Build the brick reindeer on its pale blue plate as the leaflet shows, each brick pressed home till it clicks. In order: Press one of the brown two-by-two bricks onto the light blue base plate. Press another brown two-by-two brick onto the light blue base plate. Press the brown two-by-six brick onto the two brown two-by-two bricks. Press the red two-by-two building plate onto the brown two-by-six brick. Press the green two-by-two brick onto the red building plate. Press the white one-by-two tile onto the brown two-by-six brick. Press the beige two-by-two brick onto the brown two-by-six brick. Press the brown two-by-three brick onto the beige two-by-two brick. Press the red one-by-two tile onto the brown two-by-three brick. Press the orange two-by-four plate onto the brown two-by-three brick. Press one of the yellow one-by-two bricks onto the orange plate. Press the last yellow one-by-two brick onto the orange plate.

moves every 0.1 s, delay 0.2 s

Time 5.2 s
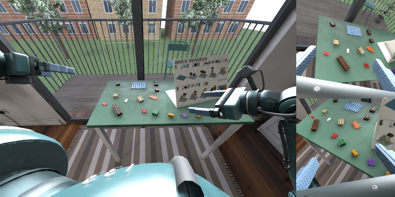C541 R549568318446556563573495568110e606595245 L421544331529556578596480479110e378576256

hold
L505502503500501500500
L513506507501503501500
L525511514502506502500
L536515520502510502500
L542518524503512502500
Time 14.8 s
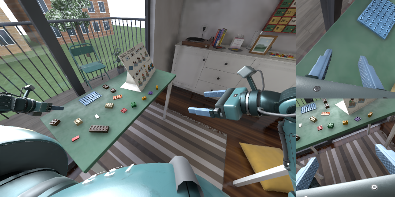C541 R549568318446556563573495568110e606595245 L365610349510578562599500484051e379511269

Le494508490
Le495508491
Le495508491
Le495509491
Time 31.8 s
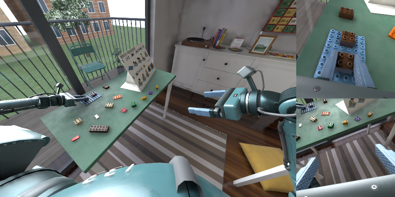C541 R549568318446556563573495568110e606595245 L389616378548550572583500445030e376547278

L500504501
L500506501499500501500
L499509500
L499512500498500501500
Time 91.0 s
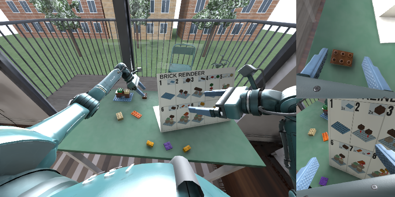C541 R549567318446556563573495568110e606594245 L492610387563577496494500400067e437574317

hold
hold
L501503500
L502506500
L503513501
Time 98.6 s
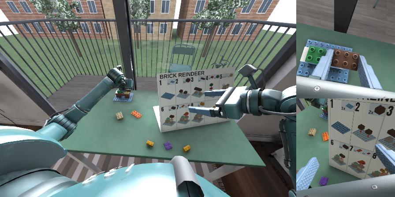C541 R549567319446556563573495568110e606594246 L463602387504578563600500494046e415587301

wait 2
L499509500498500501500
L499505500499500500500
L500503501
L500502501499500500510
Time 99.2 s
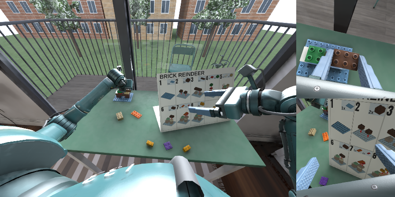C541 R549567319446556563573495568110e606594246 L463602387504577564600500494046e414588301

hold
hold
hold
L500497500
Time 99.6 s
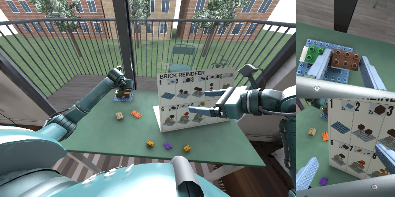C541 R549567318446556563573495568110e606594245 L463603387504578563600500494056e415588301

L499490498
L495481494
L483478485499502500500
L469481476497503500495
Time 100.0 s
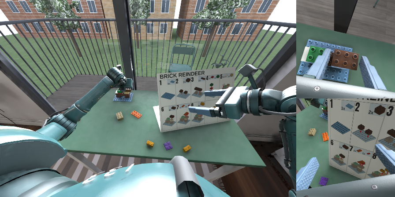C541 R549567318446556563573495568110e606594245 L463600387504578563600500493056e415587301

L461490470496504500500
L458500469495505501500
L456506468495505501500
L455507468495505501500e458483459
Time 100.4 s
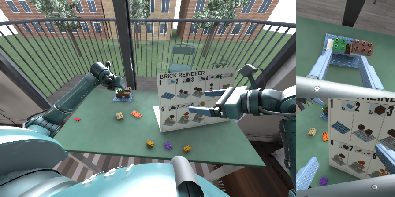C541 R549567318446556563573495568110e606594245 L450594376507580560599500489051e403583295

L456507468495505500500e462479458
L458507469495505501500e469483458
L459506470495505501500e479492459
L459506470495505501500e489504460
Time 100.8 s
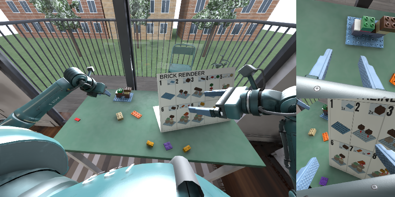C541 R549567318446556563573495568110e606594245 L432596362510584553598500481051e385576279

L458507469495505501500e497514460
L456508468495505502500
L455511468495504502500
L456515469495504502500
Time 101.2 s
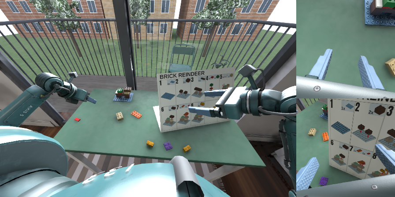C541 R549567318446556563573495568110e606594245 L415599349513587547596500473051e379577261

L462525474496504501500
L471534481496503501500
L483533489497502501500
L494525496498502501500
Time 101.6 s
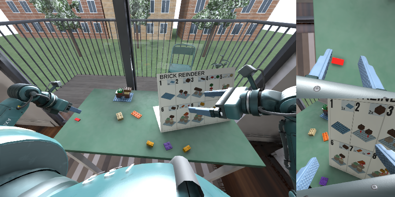C541 R549567318446556563573495568110e606594245 L398607337515590541594500467051e381583246

L499515500
L500507501
hold
hold
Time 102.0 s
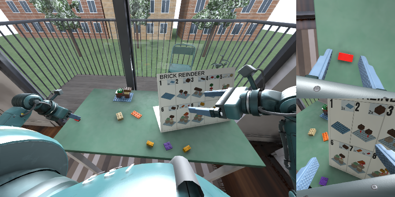C541 R549567318446556563573495568110e606594245 L395616336515591538593500464051e383585242

L501504501
L502509501500499500500
L502510501
L502508501500499500492
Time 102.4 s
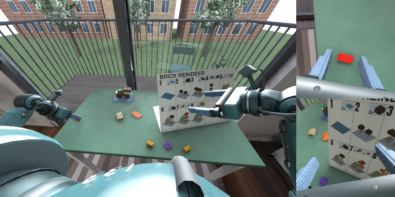C541 R549567318446556563573495568110e606594245 L396617336515591538594500465051e383585242

L501504501500500500500
L500502500
L500501500
hold
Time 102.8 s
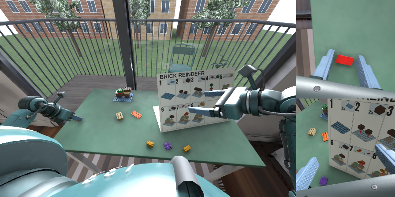C541 R549567318446556563573495568110e606594245 L396620337514591538594500465043e384586242

hold
L500500500500500500460
L500500500500500500460
L500500500500500500460
